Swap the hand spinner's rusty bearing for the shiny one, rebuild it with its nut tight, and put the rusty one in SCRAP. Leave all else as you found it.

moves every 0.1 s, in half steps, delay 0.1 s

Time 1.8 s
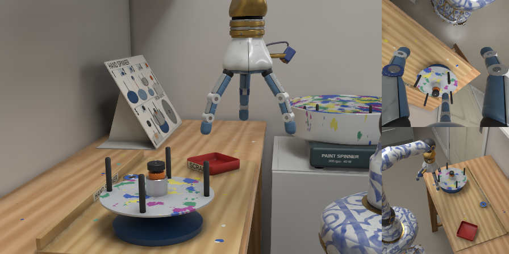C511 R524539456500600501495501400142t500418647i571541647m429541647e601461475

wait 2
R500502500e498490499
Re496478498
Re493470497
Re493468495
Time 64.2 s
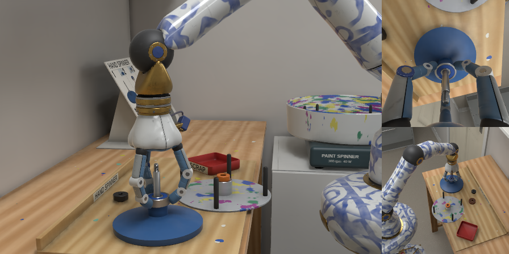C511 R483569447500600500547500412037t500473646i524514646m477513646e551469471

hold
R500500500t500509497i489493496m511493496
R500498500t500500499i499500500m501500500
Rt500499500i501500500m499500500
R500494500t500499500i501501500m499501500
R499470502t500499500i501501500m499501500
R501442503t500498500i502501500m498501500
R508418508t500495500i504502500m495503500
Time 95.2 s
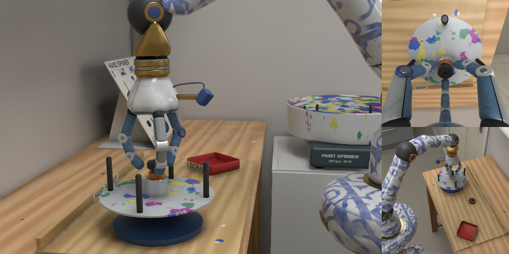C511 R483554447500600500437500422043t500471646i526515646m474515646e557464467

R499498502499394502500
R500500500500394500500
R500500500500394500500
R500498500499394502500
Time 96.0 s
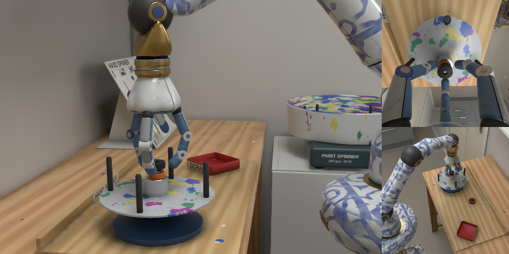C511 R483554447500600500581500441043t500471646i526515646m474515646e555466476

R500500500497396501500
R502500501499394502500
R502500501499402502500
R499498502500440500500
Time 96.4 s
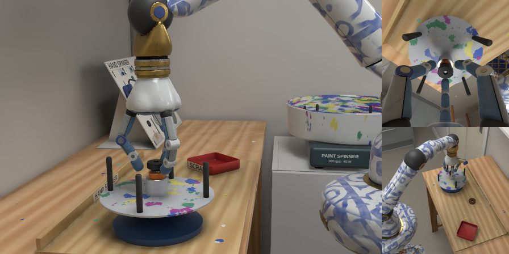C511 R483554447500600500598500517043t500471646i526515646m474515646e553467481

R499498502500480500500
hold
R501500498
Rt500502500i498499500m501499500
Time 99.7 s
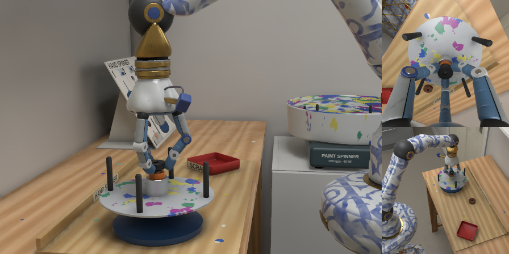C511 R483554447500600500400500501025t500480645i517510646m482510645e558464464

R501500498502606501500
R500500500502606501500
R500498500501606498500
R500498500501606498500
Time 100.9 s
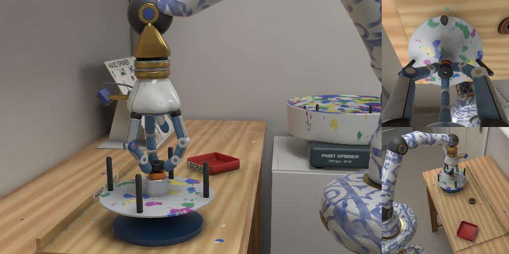C511 R483554447500600500577500563025t500480645i518510646m482510645e560466450

R501500498500598500500
R501500498500560500500
R501498498500522500500
hold
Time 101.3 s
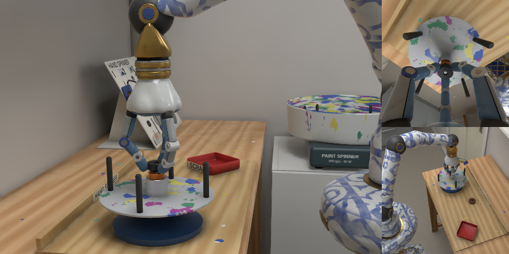C511 R483554447500600500599500510025t500480645i518510646m482510645e561467446

hold
R501498498500496500500t500515493i480488488m518490491
R501498498500494500500t500505498i493496497m506496498
R501498498500492500500t500499500i501500500m499500500
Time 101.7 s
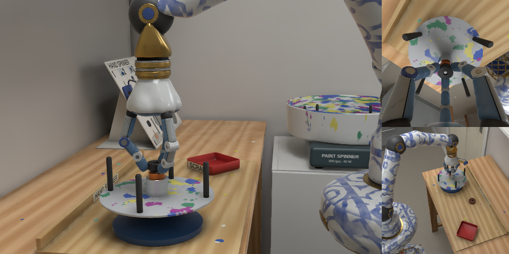C511 R483554447500600500599500511025t500480645i518510646m482510645e561467446

R500500500500482500500t500499500i501500500m499501500
R500500500500446500500t500498500i501500500m499501500
R500500500500412500500t500498500i501500500m498502500
R500500500500396500500t500495500i505502500m496503500
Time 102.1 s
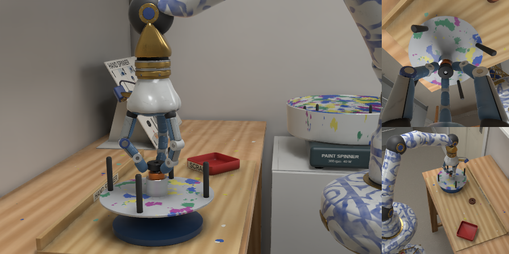C511 R483554446500600500592500539030t500477646i520512646m480511645e561467447

R500500500500394500500t500494500i506503499m495504500
R500498500498396499500i505503500m496503501
R500498500498396499500
R499500502499394502500t500499501m498501501
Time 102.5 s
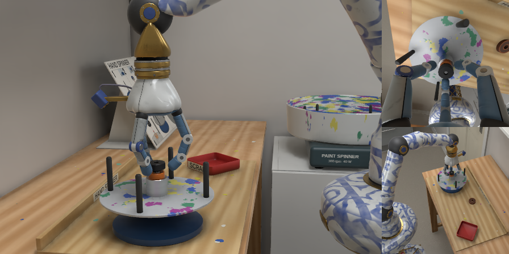C511 R483554446500600500536500593042t500471646i525515646m476515646e560466452

R500500500499396502500
R502500501500396500500
R499500502500394500500
R500500500498394499500
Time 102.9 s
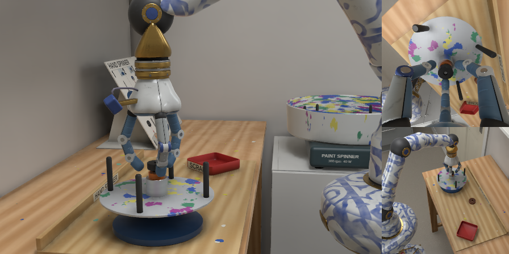C511 R483554446500600501458499591043t500470647i526515646m474515646e559465457

R500498500498396499500
R500498500500396500500
R500500500499394502500
R500500500497394501500
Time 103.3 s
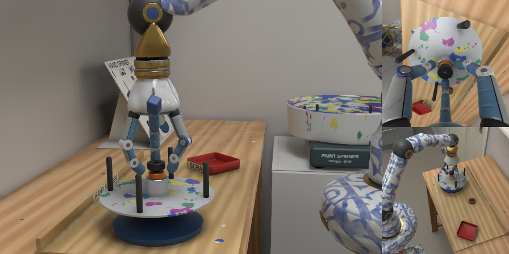C511 R483554446500600500405500532043t500470647i526515646m474515646e558464461

R499500502500396500500
R499500502500396500500
R500500500500394500500e497502512
R502500501500394500500
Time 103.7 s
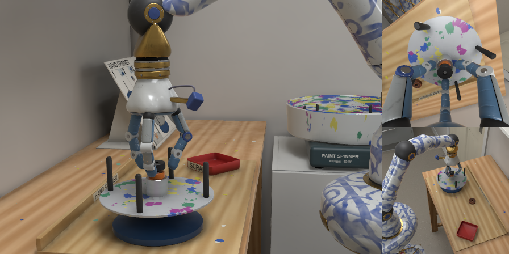C511 R483554447500600500411500454043t500470647i526515646m474515646e557464466

R500500500500396500500
R500500500498396499500
R500500500498394499500
R500498500499394502500
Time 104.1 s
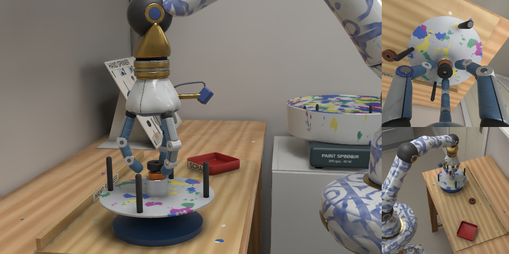C511 R483554447500600500472500404043t500470647i526515646m474515646e556465469

R500498500499396502500
R502498501499396502500
R502500501500396500500
R500500500500394500500
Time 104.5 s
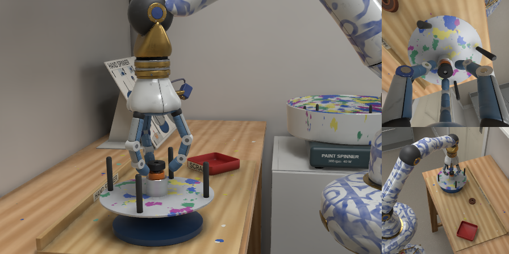C511 R483554447500600500550500413043t500470647i526515646m474515646e555465474

R498500499497394501500
R500500500497396501500
R502500501499396502500
R500500500499394502500
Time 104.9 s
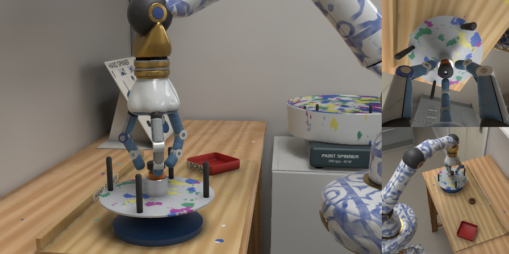C511 R483554447500600500597500476043t500470647i526515646m474515646e554467479

R499500502500402500500
R499498502500440500500
hold
R501500498500498500500
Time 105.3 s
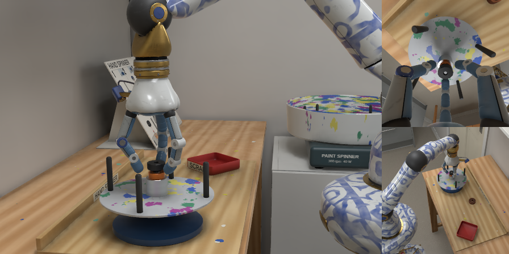C511 R483554447500600500595500532043t500470647i526515646m474515646e552468483

R501500498500500500500
R500500500t500503500i498499500m502499500
Rt500506500i496498500m504498500
hold
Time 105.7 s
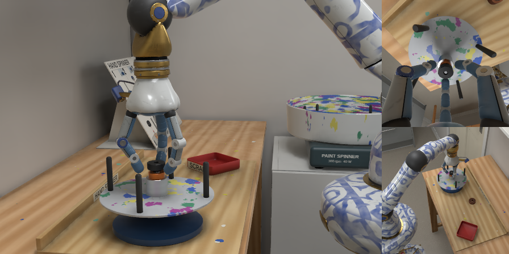C511 R483554447500600500595500533042t500472647i525515646m475515646e552468483

Rt500506500i496498500m504497500
Ri496497500m504497500
Rm504497500
Rt500503499i497498499m503498499
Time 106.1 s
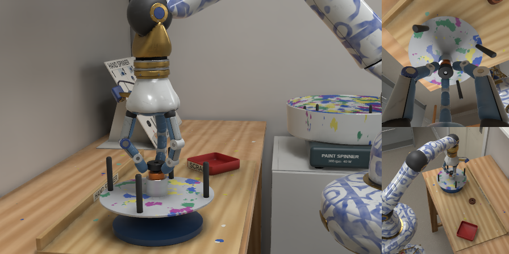C511 R483554447500600500595500532030t500478647i521512646m480512646e552468483

Rt500510496i490494495m510494495
R500500500500508500500t500515492i483490490m517490490
R502500501500544500500t500514493i484491491m516491491
R502498501500582500500i484491492
R502498501501600498500t500518491i479489488m520487488
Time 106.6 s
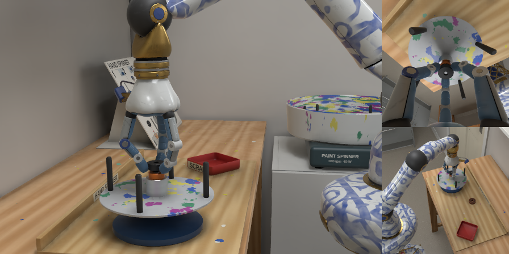C511 R483555447500600500598500518025t500480646i519510645m482511645e552468482

R500498500501602498500t500521489i475487485m523485485
R500498500503602499500
R503498499502604501500
R503498499500604500500
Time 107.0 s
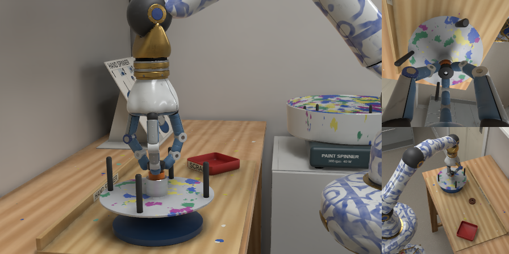C511 R483555447500600500583500445025t500481646i519510645m483511645e554466477

R501498498501602498500
R501498498501602498500t500520490i476488486m522486486
R501498498500604500500
R501498498500604500500
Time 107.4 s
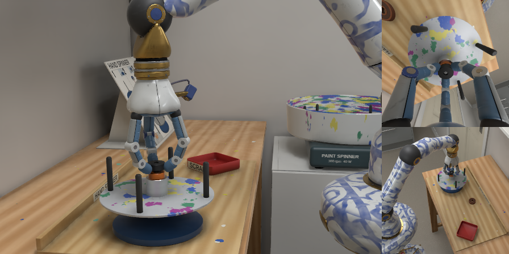C511 R483555447500600500519500402025t500480646i519510645m483511645e555465473

R501498498501602498500
R501498498501602498500
R501498498500602500500i476489487m521486487
R501498498500604500500
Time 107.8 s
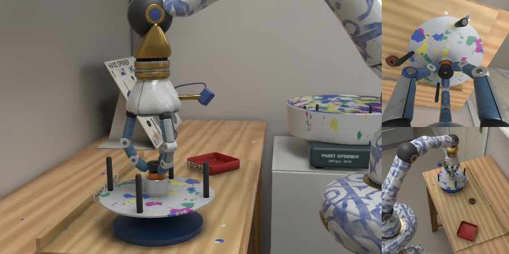C511 R483555447500600500444500417025t500480646i519510645m483510645e556465468

R499498497500604500500
R499498497500602500500
R498498499500602500500t500519490i478489487m521487487
R498498499501604498500
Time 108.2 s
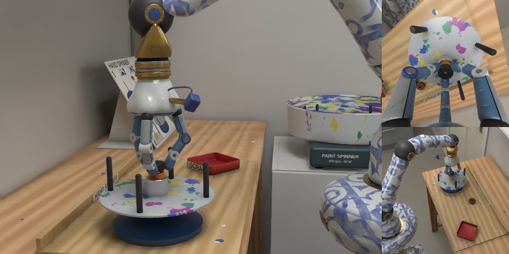C511 R483555447500600500402500481025t500480646i518510645m482510645e558464464

R498498499501604498500t500518491i479490488m520487488
R498500499500602500500
R500500500502602501500
R500498500502604501500
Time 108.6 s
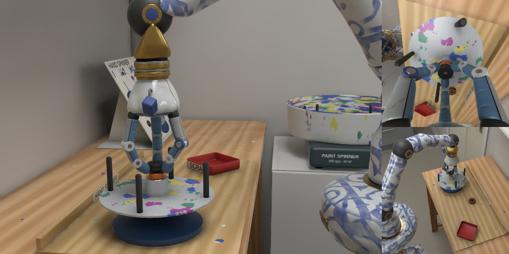C511 R483555447500600500417500556025t500480646i518511645m481510645e558465460

R500498500500604500500i480489488m520488488
R500500500500602500500
R500500500500602500500
R500498500500604500500
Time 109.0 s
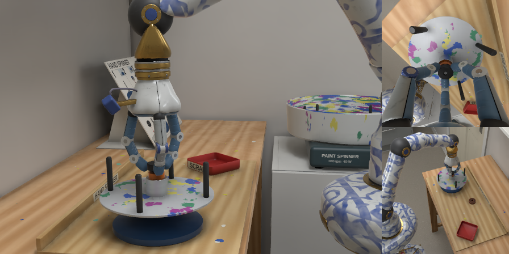C511 R483555446500600500482500598025t500480646i518511645m482510645e559465456

R500498500501600498500
R500498500501586498500
R500498500502570501500
R500498500502558501500i477492488m517484488
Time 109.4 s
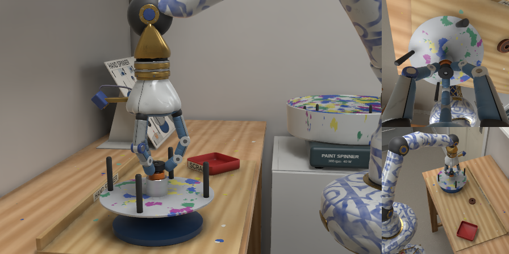C511 R483555446500600500552500585025t500481646i519509645m483512645e560466452

R499498502500550500500
R499498502500542500500i475495488m514481489
R499498502500534500500
R499498502500520500500
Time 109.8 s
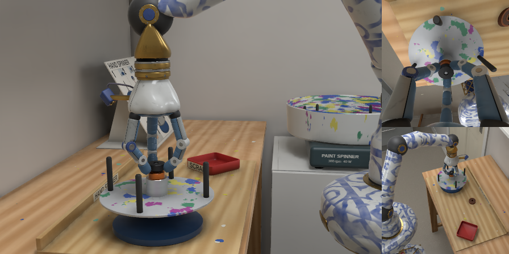C511 R483555446500600500580500559025t500481646i520507645m485514645e560466450

R502498501500508500500i474497488m513479489
hold
hold
Rt500513494i481495491m512486492
